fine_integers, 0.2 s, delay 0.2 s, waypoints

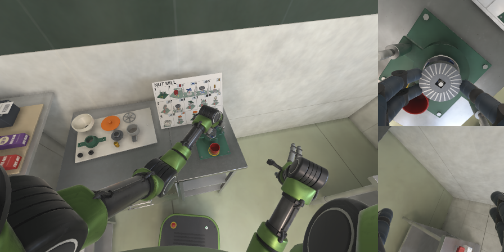R 388 -392 246, 69 -38 -62, 55 -30 78, 126, tips 0 -75 146, 12 74 147, -12 74 147. L 611 -96 102, 1 2 -100, 75 -66 0, 48, tips 0 33 145, 12 -33 147, -12 -31 146. Base. Camera 104 3 918, 54 4 -84, 7 -100 0
38802,-39191,24621,19850,11753,5655,12610,0,-7489,14557,1152,7369,14671,-1151,7369,14671,61090,-9631,10238,-28523,-12835,-332,4821,0,3301,14531,1151,-3314,14686,-1152,-3147,14649,0,0,0

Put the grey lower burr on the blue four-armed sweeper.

38795,-39157,24639,19839,11752,5649,12610,0,-7483,14560,1152,7360,14675,-1151,7360,14675,61099,-9630,9144,-28501,-12825,-312,3376,0,2259,14340,1151,-2439,14554,-1151,-2427,14569,6,-24,-6
